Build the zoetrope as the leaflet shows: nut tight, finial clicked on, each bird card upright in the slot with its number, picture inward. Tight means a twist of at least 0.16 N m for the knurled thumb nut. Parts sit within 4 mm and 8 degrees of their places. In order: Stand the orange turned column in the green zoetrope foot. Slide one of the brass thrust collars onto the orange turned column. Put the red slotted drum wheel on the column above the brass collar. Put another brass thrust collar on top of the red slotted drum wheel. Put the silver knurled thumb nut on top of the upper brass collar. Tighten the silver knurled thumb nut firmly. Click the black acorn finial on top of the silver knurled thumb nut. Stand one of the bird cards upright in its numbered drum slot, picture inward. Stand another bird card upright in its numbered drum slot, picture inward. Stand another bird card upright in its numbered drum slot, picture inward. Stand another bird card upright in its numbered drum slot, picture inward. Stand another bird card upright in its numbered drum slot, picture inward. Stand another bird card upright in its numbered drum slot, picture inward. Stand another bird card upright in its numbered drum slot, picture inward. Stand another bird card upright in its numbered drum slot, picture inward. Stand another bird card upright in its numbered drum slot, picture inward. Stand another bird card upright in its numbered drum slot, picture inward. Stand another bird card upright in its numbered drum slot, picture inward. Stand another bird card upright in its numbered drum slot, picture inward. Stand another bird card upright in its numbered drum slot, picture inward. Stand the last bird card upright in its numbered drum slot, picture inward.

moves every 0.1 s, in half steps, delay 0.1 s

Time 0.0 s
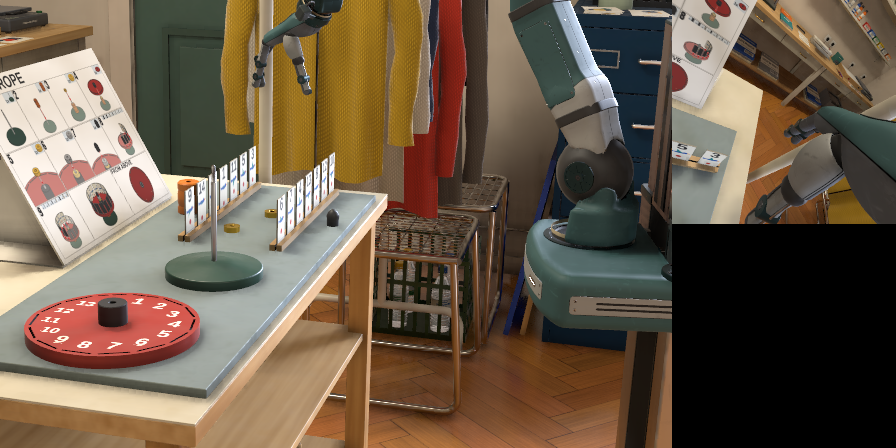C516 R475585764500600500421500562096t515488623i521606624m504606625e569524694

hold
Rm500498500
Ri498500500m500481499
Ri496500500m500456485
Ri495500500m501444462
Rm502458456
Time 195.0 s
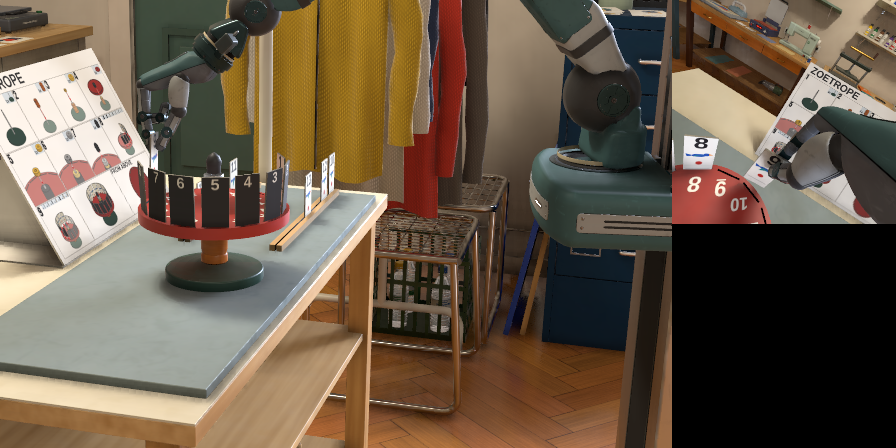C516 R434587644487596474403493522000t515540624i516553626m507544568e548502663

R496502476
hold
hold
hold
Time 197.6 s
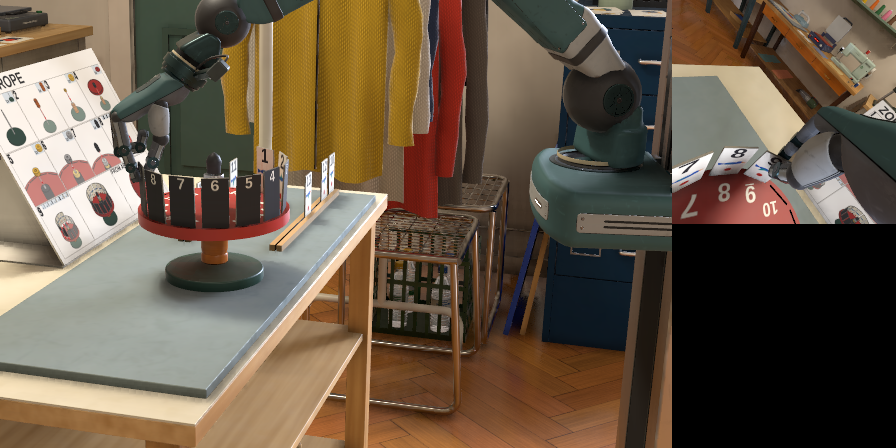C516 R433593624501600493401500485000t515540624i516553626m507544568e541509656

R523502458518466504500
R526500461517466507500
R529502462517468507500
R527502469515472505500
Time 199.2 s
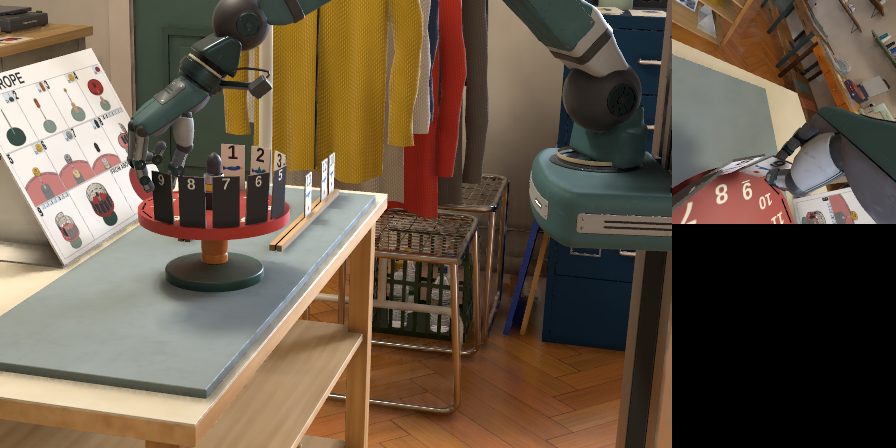C516 R441592613493599512413500450005t515533624i516561625m507543573e545506651

R509450518500502500500
R517442541500504500500
R530458570501508502500
R538482593503510501500
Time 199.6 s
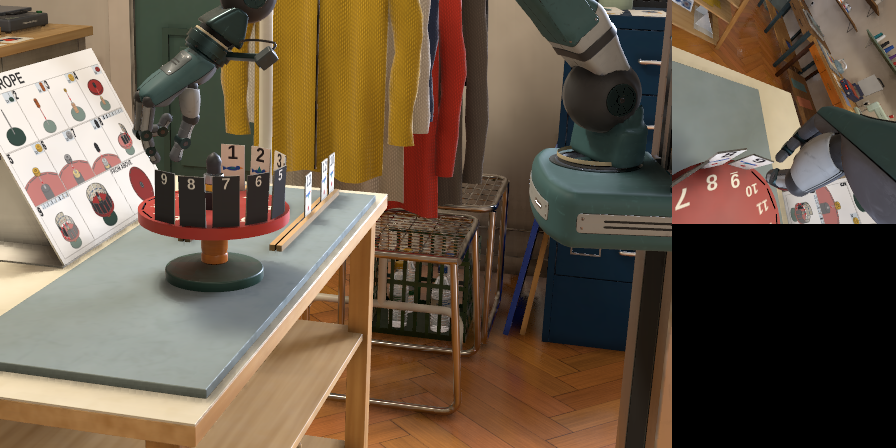C516 R444582618493599513412500452005t515533624i516561625m506544574e549502653

R541498602502512499500
R542500604502514499500
R543500608502514499500
R543500608503516501500
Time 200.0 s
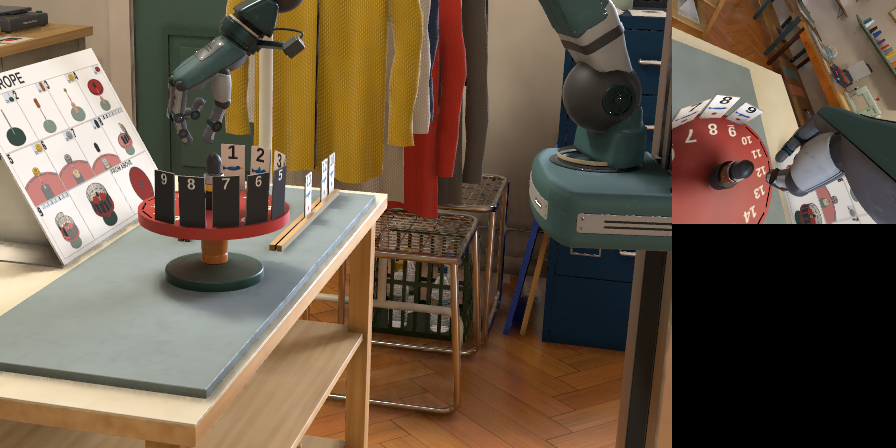C516 R454582641493599515408500461005t515533624i516561625m506544574e562493663

R543504608502516499500
R541510608504516499500
R541516608504516499500
R541520608504518499500
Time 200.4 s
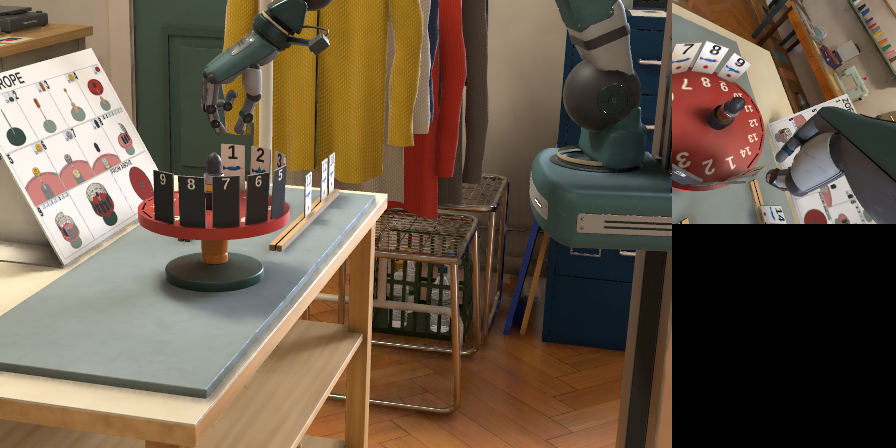C516 R462583659495598517404500471005t515533624i516561625m506544574e568490667

R542524606502518499500
R541526607503520501500
R541528607503520501500
R541528608504520499500
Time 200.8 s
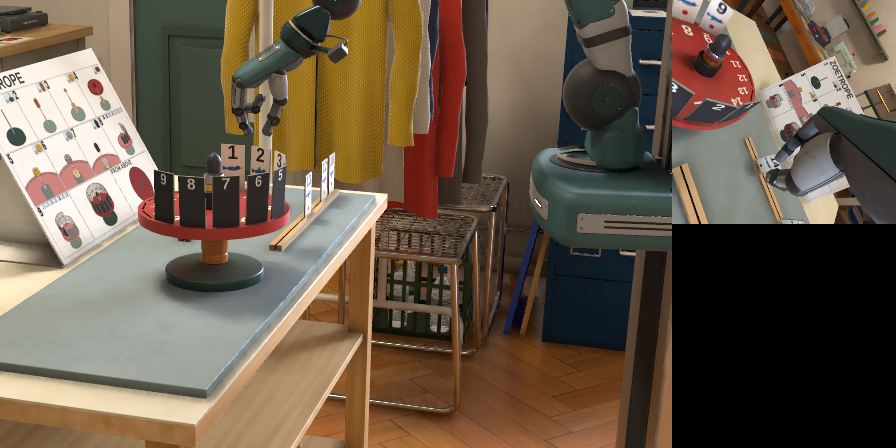C516 R472589683497598519401499486005t515533624i516561625m506544574e575488672

R543528608504520499500
R543528608504522499500
R541528607504522501500
R541528607504522499500
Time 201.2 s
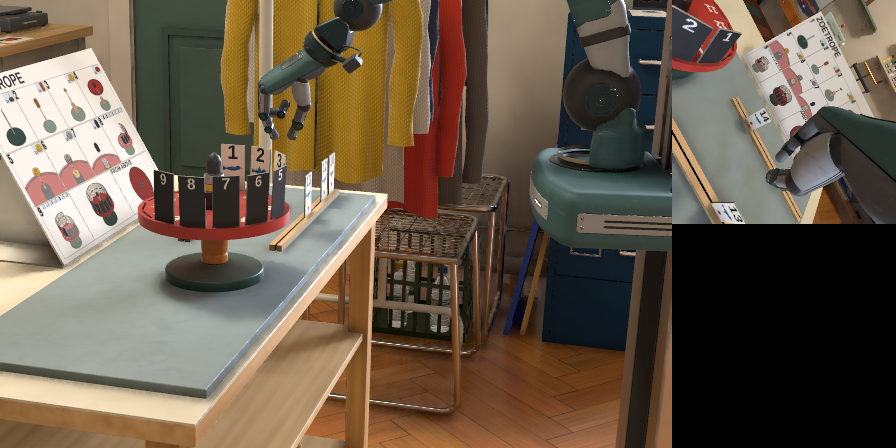C516 R480594701500598521400500499005t515533624i516561625m506544574e576488675

R543530608504522499500
R543528608504522499500
R543528608504524499500
R543528608504524499500
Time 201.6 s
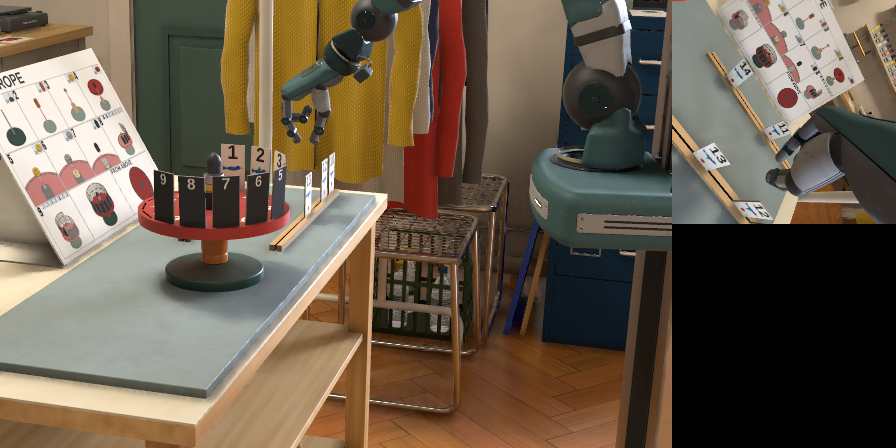C516 R489600724504597522401500517005t515533624i516561625m506544574e575489682

R542530606504522499500
R540528598504520499500
R532524576502514499500
R520518550503510501500
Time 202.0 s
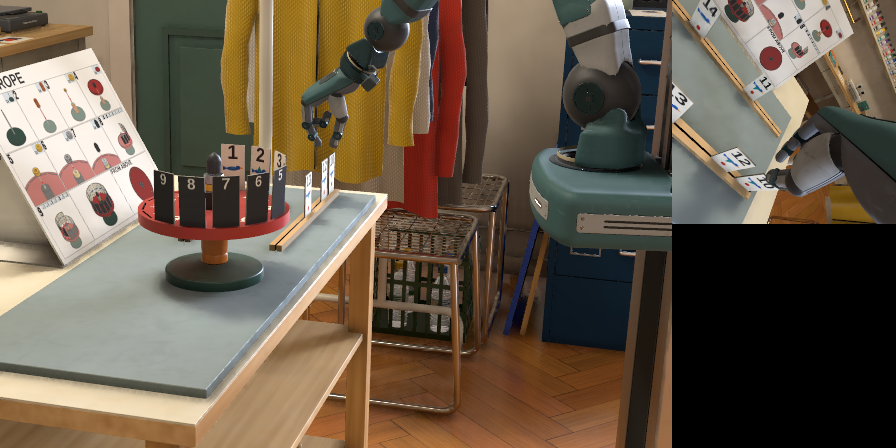C516 R497605741508597522404501530005t515533624i516561625m506544574e573490687

R511510526
R506504511
hold
hold
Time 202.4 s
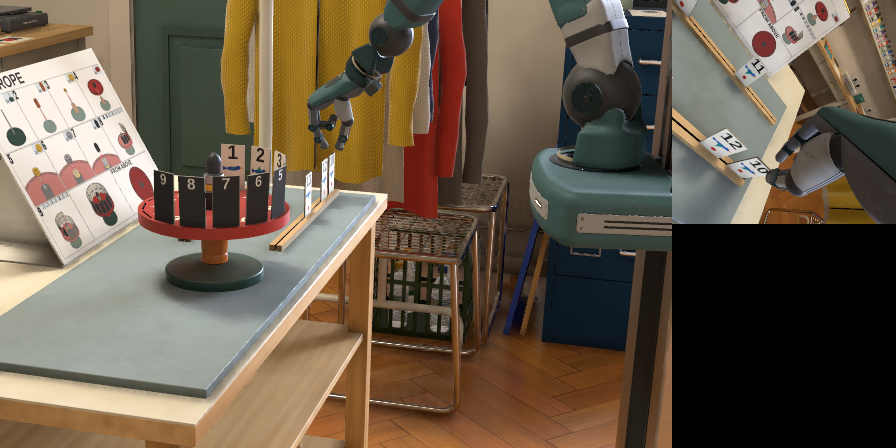C516 R499607745508597523405500533005t515533624i516561625m506544574e571492690

R501516502
R501530502
R499538503499500498500
R499534503t500505500i500496500
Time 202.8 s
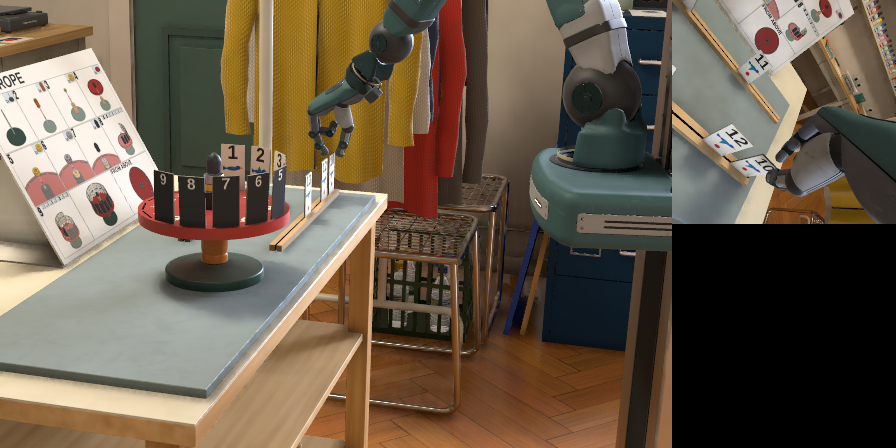C516 R499612746509597523405501533005t515533624i516561625m506544574e569493693

R501522502
Rt500505500i500496500
R500502500t500505500i500496500
Rt500504500i500496500
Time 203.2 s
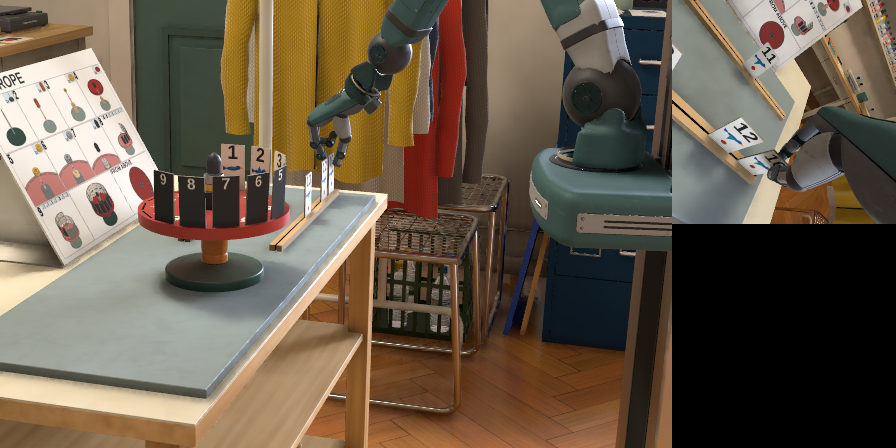C516 R499615746509597523405501533000t515538624i516557625m506544574e567495694

Rt500505500i501495500
Rt500501500i500497500
Rt501504498i501496498m500500499
Rm500500497
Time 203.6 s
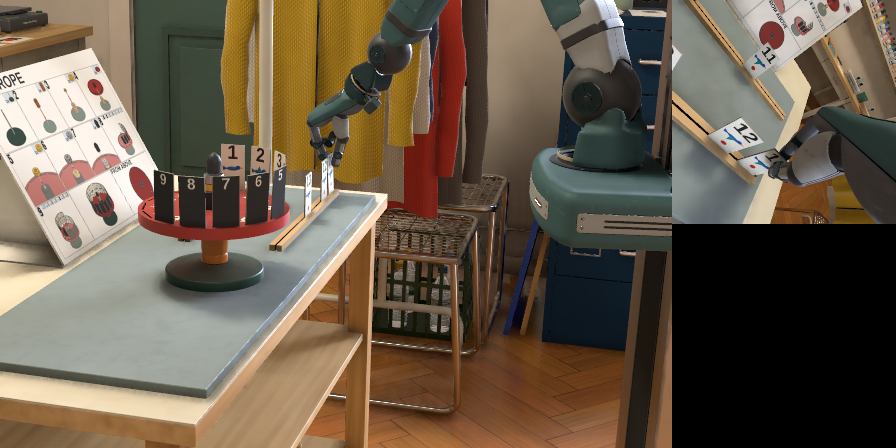C516 R499615746509597523405501533000t515540625i516555626m506544574e567495694

Rt501507498i501495498
Rt500506499m500500497
R502500499m501500497
R501500497
hold
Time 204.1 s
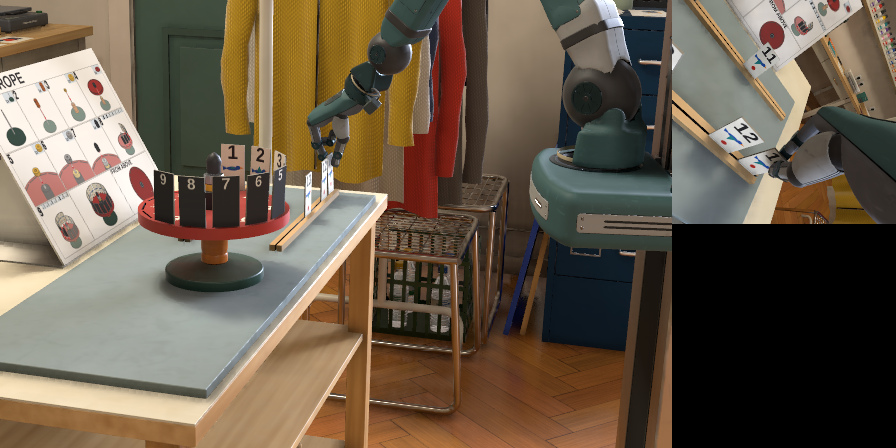C516 R499615746509597523405501533000t515541625i516555626m506544570e567495694

hold
hold
R500486500
R500468500
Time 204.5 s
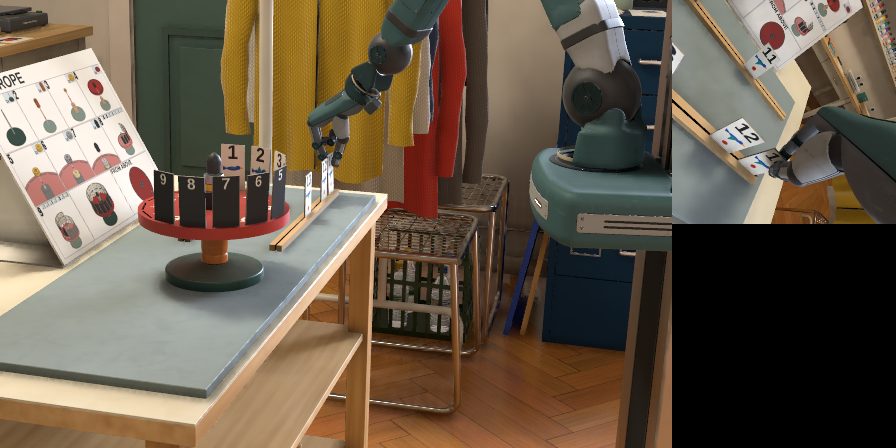C516 R499614746509597523405501532000t515541625i516555626m507544569e567494694

R500438500
R499414498
R495396491500498500500
R487396481500496500500
